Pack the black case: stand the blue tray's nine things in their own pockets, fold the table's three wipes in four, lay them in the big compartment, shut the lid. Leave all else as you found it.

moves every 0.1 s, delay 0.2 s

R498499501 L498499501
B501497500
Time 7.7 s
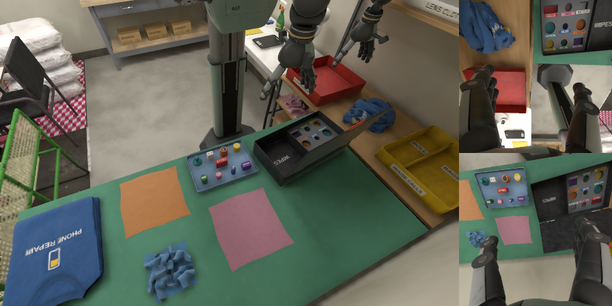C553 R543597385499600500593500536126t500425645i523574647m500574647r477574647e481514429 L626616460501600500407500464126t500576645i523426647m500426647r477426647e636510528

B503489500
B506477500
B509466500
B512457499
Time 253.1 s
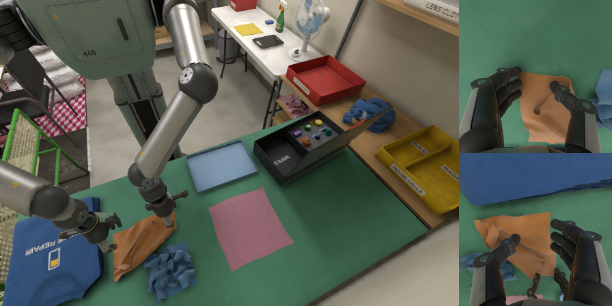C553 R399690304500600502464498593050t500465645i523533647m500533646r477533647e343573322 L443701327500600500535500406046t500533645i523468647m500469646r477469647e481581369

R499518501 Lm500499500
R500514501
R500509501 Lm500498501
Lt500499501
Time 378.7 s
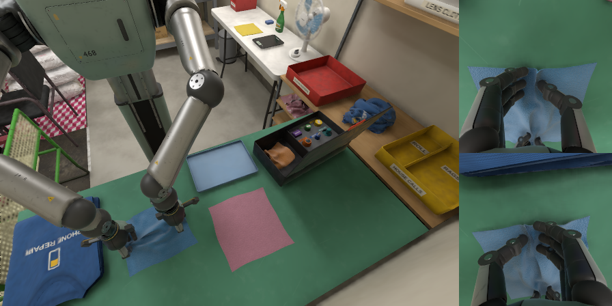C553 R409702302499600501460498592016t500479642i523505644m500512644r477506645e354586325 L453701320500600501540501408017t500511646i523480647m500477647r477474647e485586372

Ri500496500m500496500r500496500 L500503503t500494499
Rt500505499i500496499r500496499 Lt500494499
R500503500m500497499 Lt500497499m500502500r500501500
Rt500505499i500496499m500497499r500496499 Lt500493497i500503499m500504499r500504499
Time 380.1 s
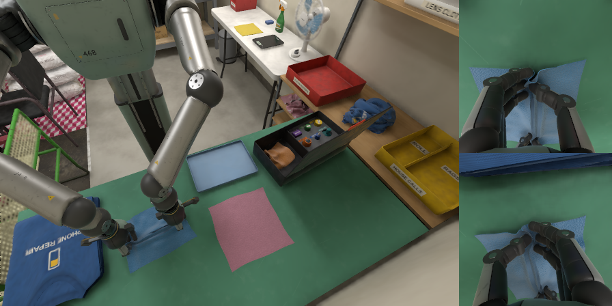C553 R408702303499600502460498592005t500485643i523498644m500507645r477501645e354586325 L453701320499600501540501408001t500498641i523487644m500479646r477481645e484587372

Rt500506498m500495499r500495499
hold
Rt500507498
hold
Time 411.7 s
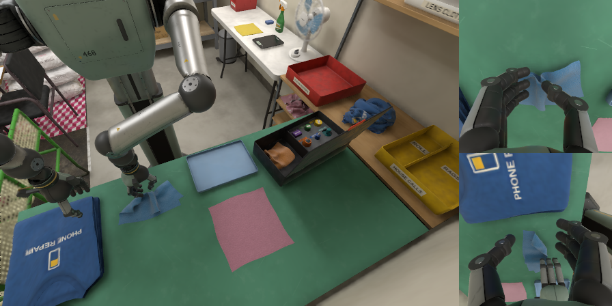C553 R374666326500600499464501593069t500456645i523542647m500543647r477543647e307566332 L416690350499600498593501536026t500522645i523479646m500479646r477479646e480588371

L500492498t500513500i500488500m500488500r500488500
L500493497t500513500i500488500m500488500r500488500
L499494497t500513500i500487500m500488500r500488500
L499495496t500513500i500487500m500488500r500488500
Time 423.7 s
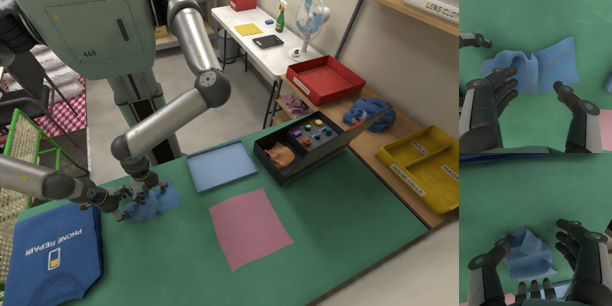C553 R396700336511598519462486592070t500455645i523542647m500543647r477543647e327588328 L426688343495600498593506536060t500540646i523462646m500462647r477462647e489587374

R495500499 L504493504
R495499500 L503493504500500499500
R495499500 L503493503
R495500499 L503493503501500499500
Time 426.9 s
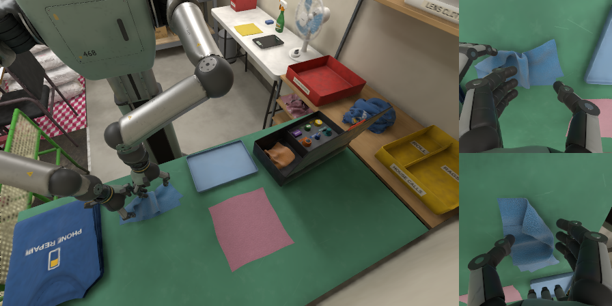C553 R404695336511598519462486592070t500455645i523542647m500543647r477543647e332587326 L430679346499600500593500536060t500540646i523462646m500462647r477462647e491577372

R501505502t500499500e503502500
Rt500499500
R500500501t500501500
Rt500501500 L500499501
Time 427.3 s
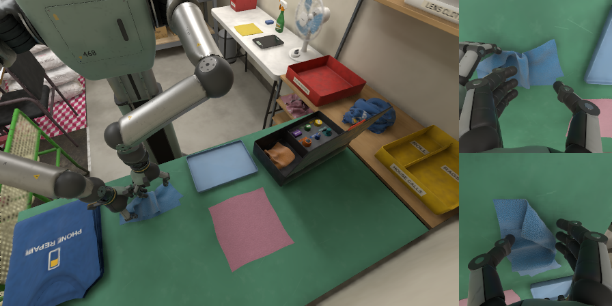C553 R404699337511598519462486592070t500455645i523542647m500543647r477543647e334588327 L430679346499600500593500536060t500540646i523462646m500462647r477462647e491577372

Rt500501500
Rt500499500
R500500501t500499500
Rt500499500
R500500502t500501500
R501500502t500501500
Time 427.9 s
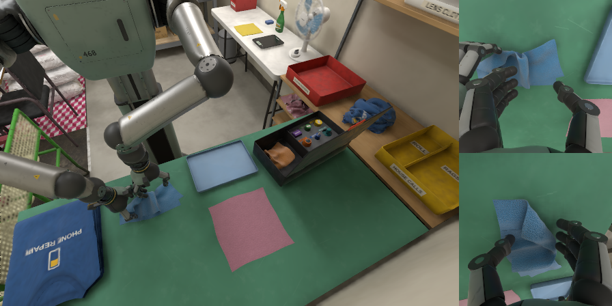C553 R404699337511598519462486592070t500455645i523542647m500543647r477543647e334588327 L430679346499600500593500536060t500540646i523462646m500462647r477462647e491577372

Rt500501500
R500500501t500501500
R498501501t500499500
R496500500t500499500
R494500500t500499500
R494501500
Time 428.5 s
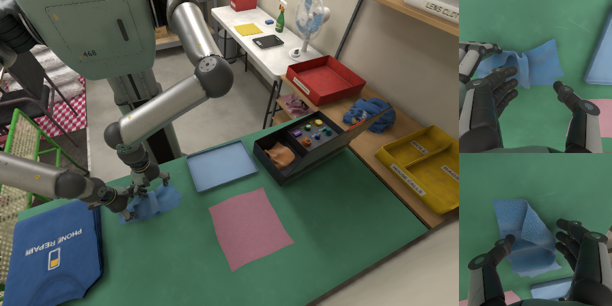C553 R404700337511598519462486592070t500456645i523542647m500543647r477543647e334589327 L430679346499600500593500536060t500540646i523462646m500462647r477462647e491577372

R494501500
R494500500t500501500
R493501500
R494501500
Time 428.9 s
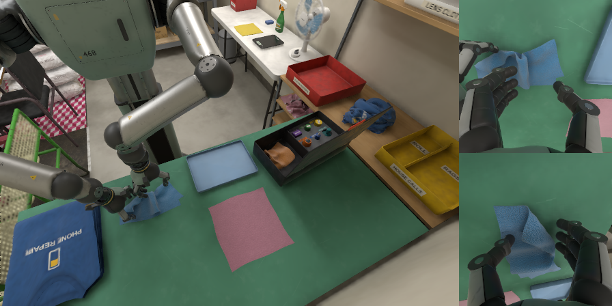C553 R401700336511598519462487592070t500455645i523542647m500543647r477543647e332588327 L430679346499600500593500536060t500540646i523462646m500462647r477462647e491577372

R494501500
R493501500
R493501500
R493501500
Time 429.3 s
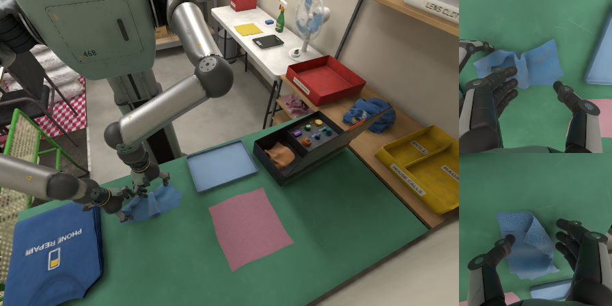C553 R399700336511598519462487592070t500456645i523542647m500543647r477543647e330588327 L430679346499600500593500536060t500540646i523462646m500462647r477462647e491577372

R493501500t500500501
R493501500
hold
hold
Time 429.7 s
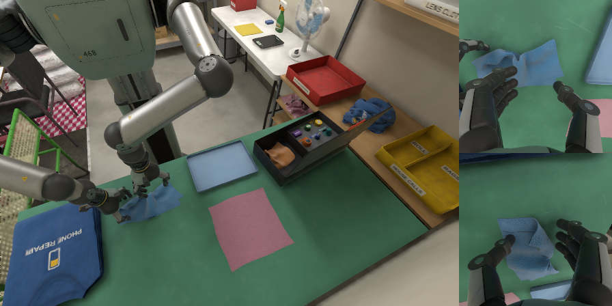C553 R396700335511598519462487592069t500456645i523542647m500543647r477543647e327588328 L430679346499600500593500536060t500540646i523462646m500462647r477462647e491577372

Rt500499500
hold
R500499501500500500500
R499497502501500501500
R499496504
R498496509
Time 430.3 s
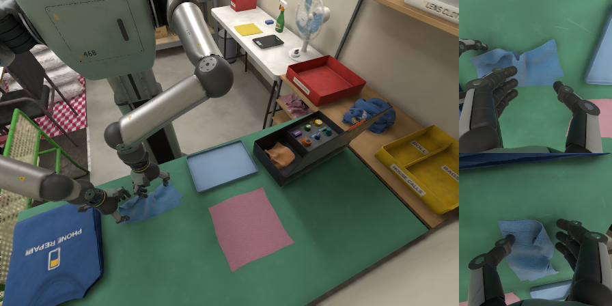C553 R396700335512598518462487591070t500455645i523542647m500543647r477543647e326587328 L430679346499600500593500536060t500540646i523462646m500462647r477462647e491577372

R497497513
R496498515
R495499515
R495500515
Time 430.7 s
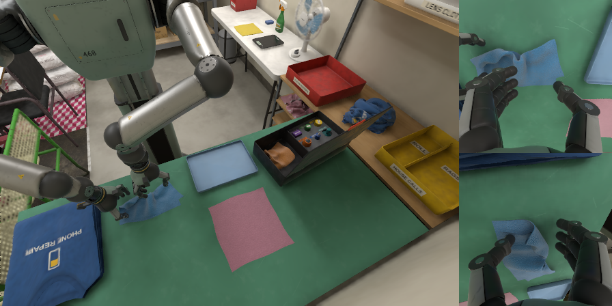C553 R395699338511598519462486591070t500455645i523542647m500543647r477543647e325587328 L430679346499600500593500536060t500540646i523462646m500462647r477462647e491577372

R495500515
R495499515
R495499516
R495500516
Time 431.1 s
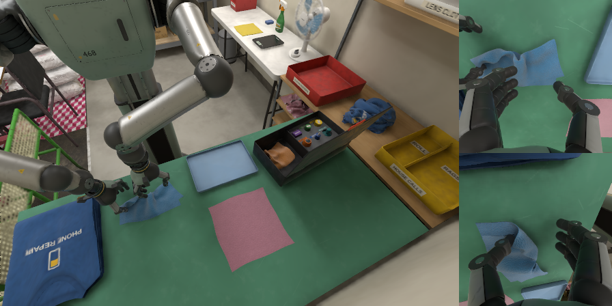C553 R392699344511598519462486591070t500455645i523542647m500543647r477543647e322588329 L430679346499600500593500536060t500540646i523462646m500462647r477462647e491577372

R495500515
R495500514
R495500514
R494500515
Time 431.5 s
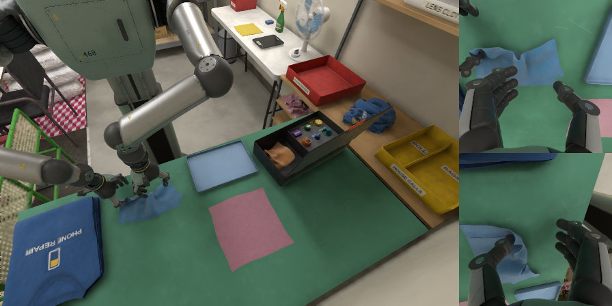C553 R389699350511598519462486591070t500455645i523542647m500543647r477543647e319589330 L430679346499600500593500536060t500540646i523462646m500462647r477462647e491577372

R494499515
R495499514
R496499512
R497500509
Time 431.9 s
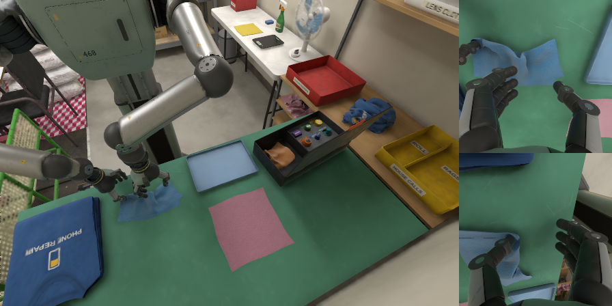C553 R387699356511598519462486591070t500455645i523542647m500543647r477543647e316590332 L430679346499600500593500536060t500540646i523462646m500462647r477462647e491577372

R498500506
R499500504
hold
R501499502
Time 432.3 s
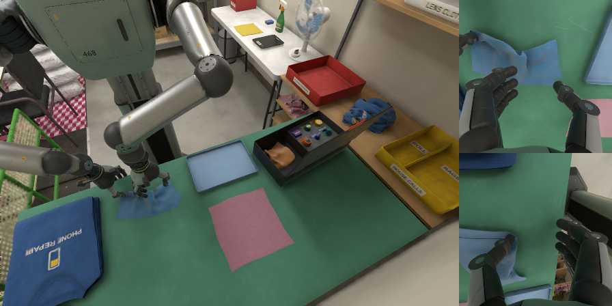C553 R385699359511598519462486591070t500455645i523542647m500543647r477543647e315590333 L430679346499600500593500536060t500540646i523462646m500462647r477462647e491577372

hold
R501498501 Lt500502499i500498500m500498500r500498500
R499493501e500494498 L498500501i500497500m500497500r500497500
R498487501e499489497 L496501501
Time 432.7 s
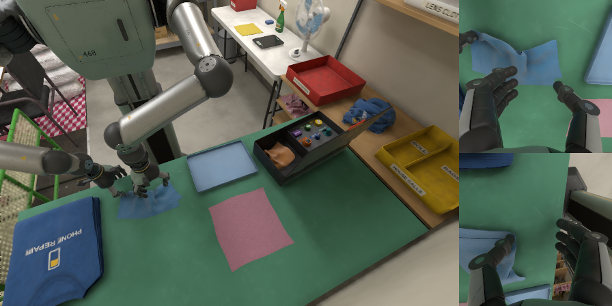C553 R385699360511598519462486591070t500455645i523542647m500543647r477543647e315590333 L430679346499600500593500536060t500540645i523462646m500462647r477462647e491577372

R497481500e495487498 L493502501499500500500t500502500
R496477498e492487500 L492502501t500501500
R493479493497501502500 L491502501499500500500
R489482488495501504500 L491503501
